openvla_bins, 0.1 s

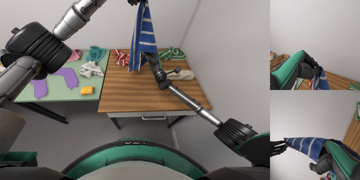R 51 -218 499, -82 -51 -26, 32 -78 54, 30, tips 15 24 124, 21 69 125, 4 69 126, -13 70 122, -27 72 109. L 23 -384 370, 26 -6 96, 67 73 -13, 0, tips 18 -41 124, 22 -54 127, 3 -50 125, -13 -47 121, -28 -49 110. Base. Head 0 52. Camera 1347, 0 -57 -82

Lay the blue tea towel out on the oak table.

128 127 128 128 128 128 53 128 128 128 128 127 128 128 127 128 128 127 128 128 127 128 128 128 128 128 128 128 0 128 128 128 128 128 128 128 128 128 128 128 128 128 128 128 128 128 128 128 128
